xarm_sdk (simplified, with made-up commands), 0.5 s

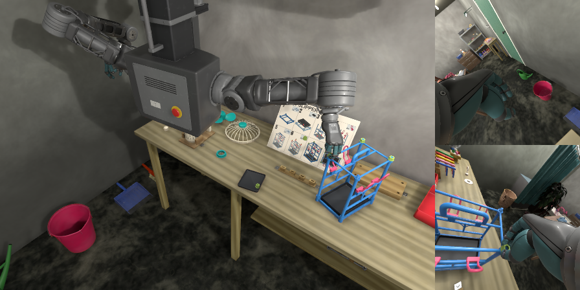R 257 -569 296, 1 0 -100, -81 -59 -1, 10, tips 15 34 124, 23 57 125, 7 60 125, -10 40 61. L 113 522 453, -1 1 -100, 95 -30 -1, 26, tips 15 -26 124, 24 -68 126, 6 -67 125, -10 -40 66. Base. Camera -733 -682 1078, 64 44 -63, 55 -84 -3
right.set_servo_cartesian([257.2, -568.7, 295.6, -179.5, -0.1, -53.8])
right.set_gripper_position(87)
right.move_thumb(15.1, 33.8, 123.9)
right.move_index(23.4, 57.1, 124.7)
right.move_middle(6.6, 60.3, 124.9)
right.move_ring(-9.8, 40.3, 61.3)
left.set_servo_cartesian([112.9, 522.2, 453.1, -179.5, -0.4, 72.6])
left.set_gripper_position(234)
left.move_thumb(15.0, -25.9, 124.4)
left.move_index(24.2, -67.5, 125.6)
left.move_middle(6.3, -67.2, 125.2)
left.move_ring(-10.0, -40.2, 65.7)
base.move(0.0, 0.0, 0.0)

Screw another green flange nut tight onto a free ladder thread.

right.set_servo_cartesian([256.9, -569.4, 294.4, -179.9, -0.1, -116.4])
right.set_gripper_position(0)
right.move_thumb(16.0, 43.2, 121.1)
right.move_index(22.5, 52.8, 123.1)
right.move_middle(6.2, 54.1, 122.3)
right.move_ring(-9.8, 41.7, 57.0)
left.set_servo_cartesian([113.0, 522.6, 453.2, -179.5, -0.4, 72.6])
left.set_gripper_position(237)
left.move_thumb(15.1, -25.1, 124.5)
left.move_index(24.3, -68.4, 125.8)
left.move_middle(6.3, -68.1, 125.5)
left.move_ring(-10.0, -40.6, 65.4)
base.move(0.2, -0.1, 0.0)
